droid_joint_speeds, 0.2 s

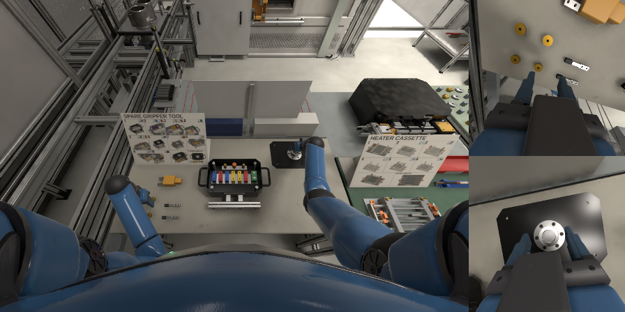R joints 17 27 54 10 -52 -21, 673 -360 68, 50 0 -87, 0 -100 0, 70. L joints 35 -6 110 0 -104 -25, 336 399 112, 0 0 -100, 17 -98 0, 48. Torso joints 845. Base. Head 0 58. Camera 99 0 906, 53 0 -85, 0 -100 0

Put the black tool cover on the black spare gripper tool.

[0.00, 0.12, -0.48, 0.06, 0.36, -0.09, 0.25, 0.01, 0.00, 0.01, 0.00, 0.00, 0.00, 0.49, 0.000, 0.000, 0.000, 0.00, 0.00, 0.00]
